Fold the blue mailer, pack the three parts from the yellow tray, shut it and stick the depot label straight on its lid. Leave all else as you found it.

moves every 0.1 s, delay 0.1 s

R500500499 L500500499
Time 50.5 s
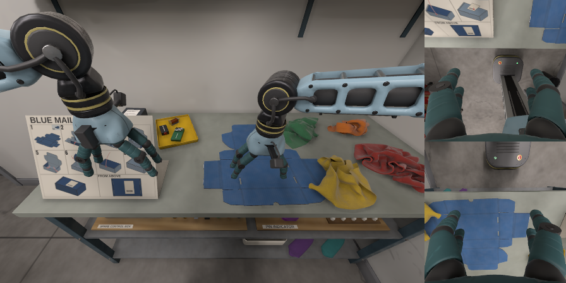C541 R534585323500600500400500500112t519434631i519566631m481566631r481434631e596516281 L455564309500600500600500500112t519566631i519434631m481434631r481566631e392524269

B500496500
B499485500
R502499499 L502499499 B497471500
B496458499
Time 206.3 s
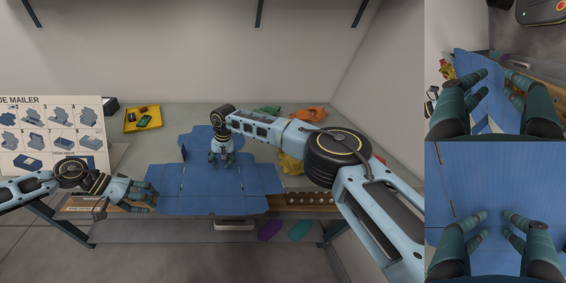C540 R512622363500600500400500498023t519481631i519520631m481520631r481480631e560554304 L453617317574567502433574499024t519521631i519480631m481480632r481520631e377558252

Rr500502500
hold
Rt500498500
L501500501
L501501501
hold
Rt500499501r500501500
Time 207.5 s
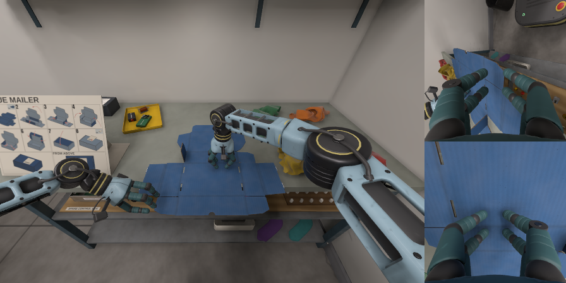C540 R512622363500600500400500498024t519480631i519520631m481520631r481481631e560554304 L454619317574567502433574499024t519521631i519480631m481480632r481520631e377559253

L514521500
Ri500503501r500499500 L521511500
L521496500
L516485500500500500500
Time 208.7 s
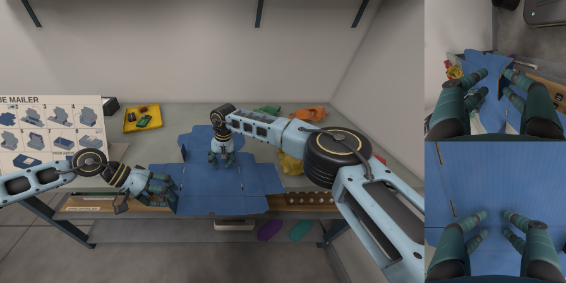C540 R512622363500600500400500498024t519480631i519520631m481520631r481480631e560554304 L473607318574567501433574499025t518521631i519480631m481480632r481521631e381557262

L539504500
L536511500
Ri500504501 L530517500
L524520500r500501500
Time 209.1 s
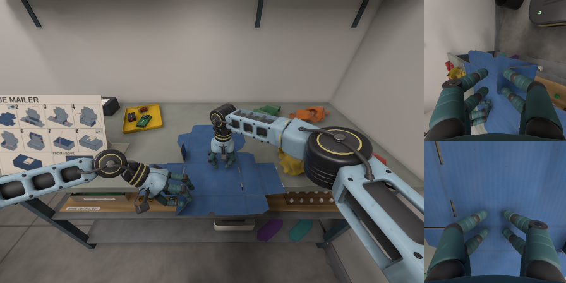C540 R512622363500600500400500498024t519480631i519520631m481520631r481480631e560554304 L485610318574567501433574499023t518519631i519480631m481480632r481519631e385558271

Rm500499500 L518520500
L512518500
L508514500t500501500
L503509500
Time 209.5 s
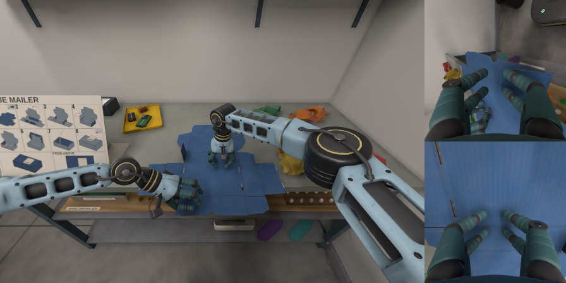C540 R512622363500600500400500498024t519480631i519520631m481520631r481480631e560554304 L489616318574567501433574499023t518519631i519480631m481480632r481520631e388561275

L495493500
L485478499
L469469499
L454471499
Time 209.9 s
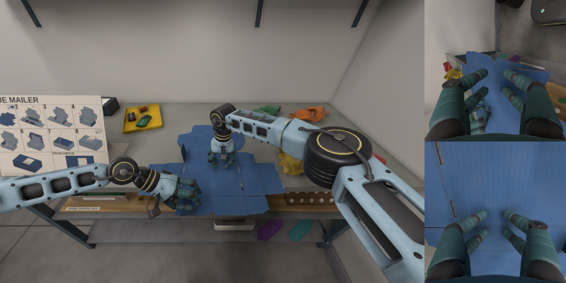C540 R512622363500600500400500498024t519480631i519520631m481521631r481480631e560554304 L485611318574567502433574499024t518520631i519480631m481480632r481520631e385559271

L443483501
Rt499501500 L437495503
L434503506
Rm500499499 L434506509
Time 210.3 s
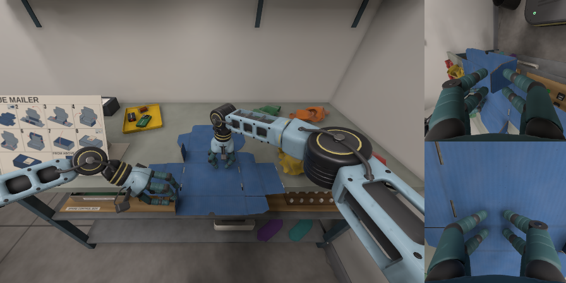C540 R512622363500600500400500498024t518480631i519520631m481520631r481480631e560554304 L465607318574567502433574499024t518520631i519480631m481480632r481520631e379558258

L434507511
L435510512
Ri500504501 L440519512
Rm500500501 L448526511
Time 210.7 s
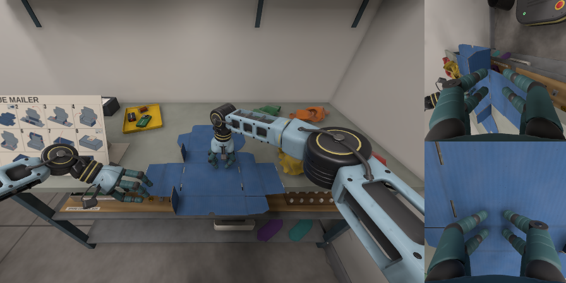C540 R512622363500600500400500498024t518480631i519520631m481519630r481481631e560554304 L444611322575567502433575499024t518520631i519480631m481480632r481520631e377557251

L465523507
L482514504
Ri500504501
Rm500501500r500499500
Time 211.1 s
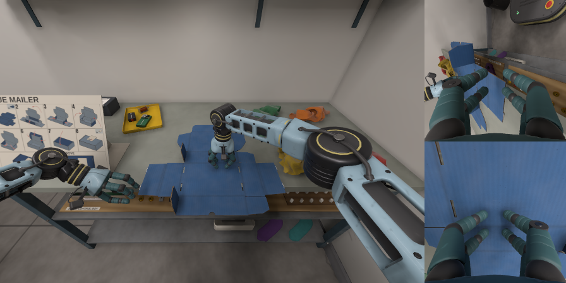C540 R512622363500600500400500498024t518480631i519520631m481519631r481481631e560554304 L435616324575567501433575499024t518520631i519480631m481480632r481520631e377558252

Rt500499500
L500500500
Rr500498501 L501508500
L503521500
Rm500502501 L511526500e503504512
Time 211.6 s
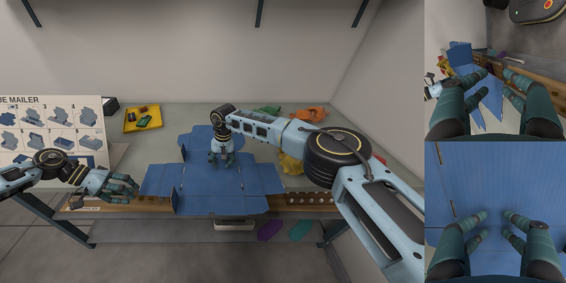C540 R512622363500600500400500498024t518480631i519520631m481519631r481480631e560554304 L435619324574567501433574499024t518520631i519480631m481480632r481520631e377559253

L521519500
L525506500
Rt501500501 L522495500
L515484500
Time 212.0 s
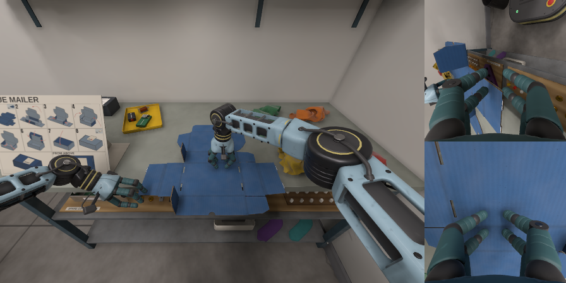C540 R512622363500600500400500498024t518480631i519520631m481519631r481480631e560554304 L441623324574567501433574499024t518520631i519480631m481480632r481520631e378559256

L510473501
Ri500503502m500502501 L510461502
Rt500499500 L515451502r500499500
L523446503
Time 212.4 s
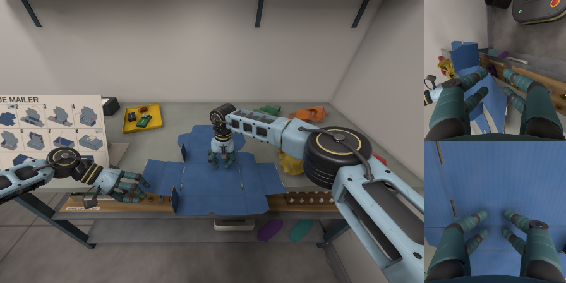C540 R512622363500600500400500498024t519480631i519520631m481520631r481480631e560554304 L445612325574567502433574499024t518520631i519480631m481480632r481522632e378557254

Rm500503501 L533445503
L544450504r500497499
L553457503
Re498503501 L559467503r500496498e512490531
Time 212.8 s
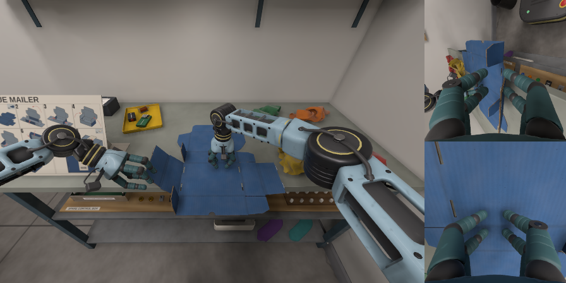C540 R512622363500600500400500498024t519480631i519520631m481520631r481480631e560554304 L458595326574567501433574499024t518520631i519480631m481480632r481522632e379555259

L561477503
L559487503r500496499
L552496503
L527500500
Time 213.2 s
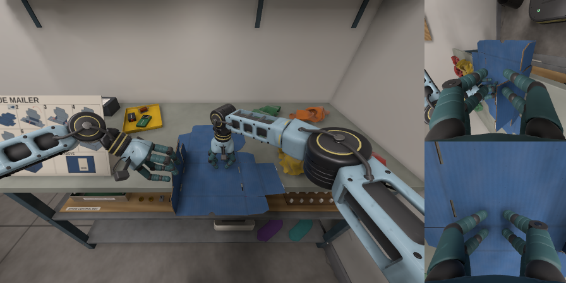C540 R512622363500600500400500498024t519480631i519520631m481520631r481480631e560554304 L477590327574567501433574499024t518520631i519480631m481480632r481519631e385553270

L489499495
L456499493
Ri500503501 L437504494
L434509497r500501500
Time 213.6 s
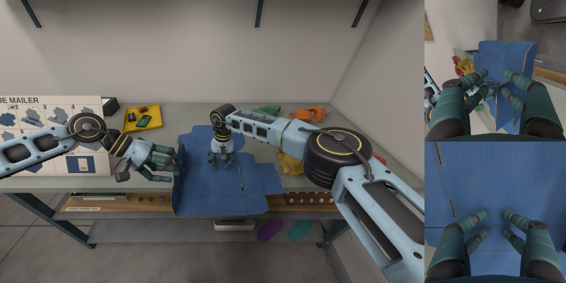C540 R512622363500600500400500498024t519480631i519520631m481520631r481480631e560554304 L468590326574567502433574499024t518520631i519480631m481480632r481518630e381553264

L439513499
Rt500500501 L449510499
L458503499r500501500
Rm500503500 L470498499
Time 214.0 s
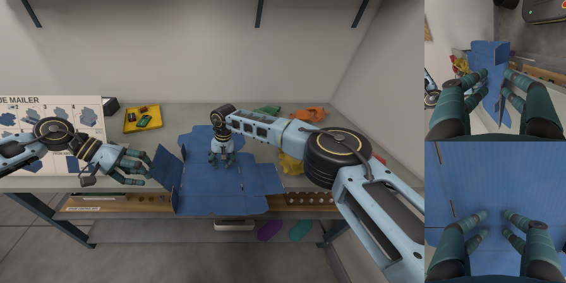C540 R512622363500600500400500498024t519480631i519520631m481520631r481480631e560554304 L450593325575567502433575499024t518520631i519480631m481480632r481519631e378555255

hold
Rt500499500 L494498500
Rr500499500 L499499500
hold
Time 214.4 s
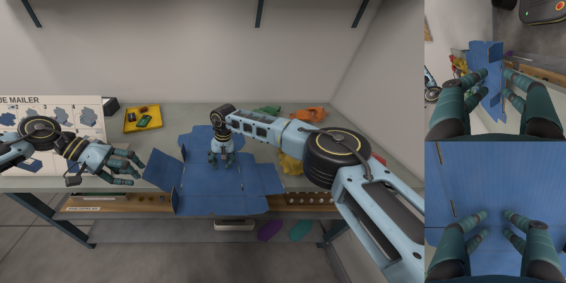C540 R512622363500600500400500498024t519480631i519520631m481522631r481480631e560554304 L446592325574567501433574499024t518520631i519480631m481480632r481520631e378554253

hold
R501499499 L501494500
R504491499500500502500i500503501m500500501 L504488502500500502500
R517478503500500511500 L517480512500500512500
R535465506500500521500i500501500m500498500r500501500 L533478523500500523500e520482550
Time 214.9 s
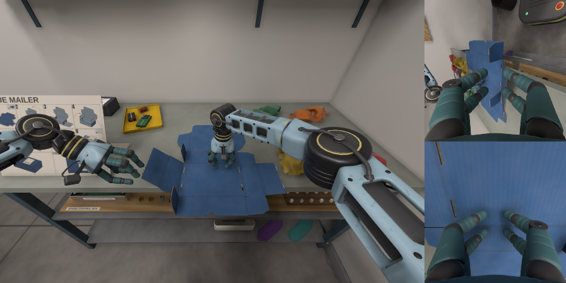C541 R512621362499600500400499498026t519480631i519522632m481522631r481479631e563553304 L446590325574568501432574499024t518520631i519480631m481480632r481520631e378554254

R554465510500500527500i500498499 L548488534500500529500
R566472514499500528500 L557503541500500528500
R571485516499500527500 L558519544500499524500
R569494516499500526500 L557528544501499521500
